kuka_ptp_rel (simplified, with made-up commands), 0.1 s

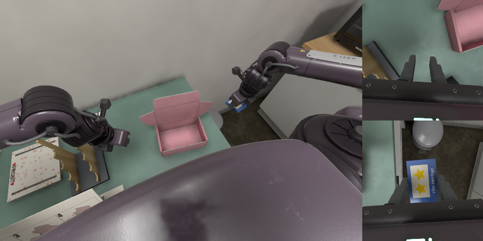R joints 75 95 -92 119 -66 -18 104, 368 -439 963, 19 -11 -98, 13 -98 14, 53. L joints 91 40 -97 127 -74 -15 141, 389 75 1016, 21 -15 -97, -57 -82 0, 26. Torso joints 821. Base. Head -26 60. Camera 114 -31 1514, 45 -21 -87, -43 -90 0

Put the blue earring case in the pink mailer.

R: PTP_REL {A1 1.22, A2 1.34, A3 -2.82, A4 4.52, A5 1.68, A6 -1.90, A7 0.68}
R: GRIP(42.8)
L: PTP_REL {A1 -0.02, A2 0.00, A3 0.00, A4 -0.14, A5 0.04, A6 0.05, A7 -0.13}
